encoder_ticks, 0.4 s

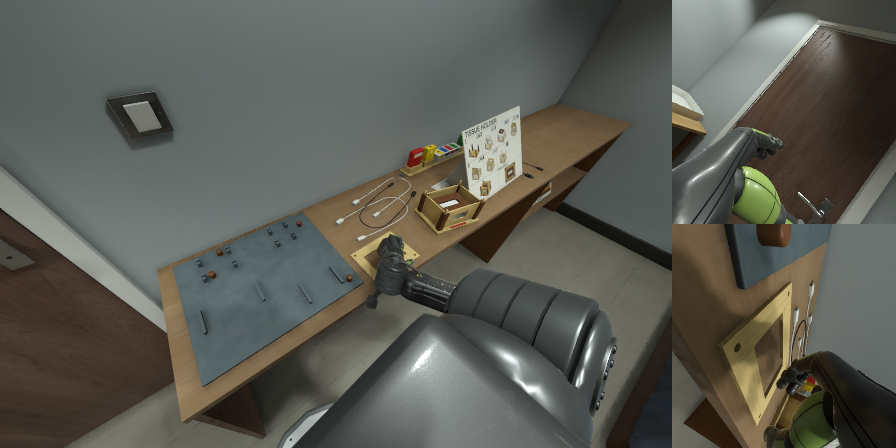R joints -27 44 -3 122 -24 -81 16, 292 -498 41, -18 -82 -55, 98 -14 -10, 46, tips 15 16 124, 24 76 126, 6 77 125, -10 40 66, -22 40 59. L joints -48 11 74 143 108 -25 32, 254 437 388, 90 -44 0, -42 -85 -33, 96, tips 15 12 123, 21 -106 124, 4 -106 125, -13 -107 122, -28 -104 102. Torso joints 421. Base. Head -40 45. Camera 80 -52 632, 54 -45 -71, -64 -77 0
1740,2545,2019,3441,1780,1122,2225,46,15,16,124,24,76,126,6,77,125,-10,40,66,-22,40,59,1505,2177,2892,3674,3272,1766,2412,96,15,12,123,21,-106,124,4,-106,125,-13,-107,122,-28,-104,102,421,0,0,2048,1592,2564

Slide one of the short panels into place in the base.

1670,2587,2213,3520,2055,1154,2196,46,14,16,124,24,77,125,6,78,125,-10,40,66,-22,40,59,1505,2177,2892,3673,3272,1766,2412,96,15,12,123,21,-106,124,4,-106,125,-13,-107,122,-28,-104,102,421,0,0,2048,1593,2564
